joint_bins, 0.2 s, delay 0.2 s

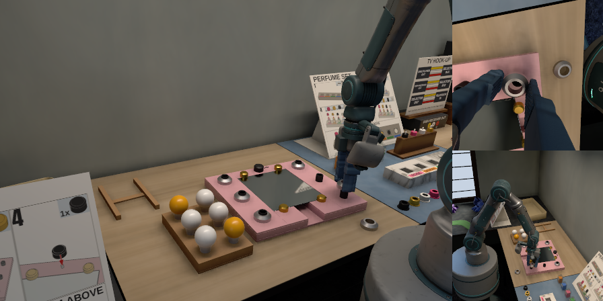R joints 13 23 131 2 31 -83, 394 -81 69, -9 4 -100, -92 38 10, 40. Torso joints 114. Base. Camera -226 569 514, 83 -40 -39, -42 -91 4

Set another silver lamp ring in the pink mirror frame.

128 131 129 128 125 128 85 128 128 128 128
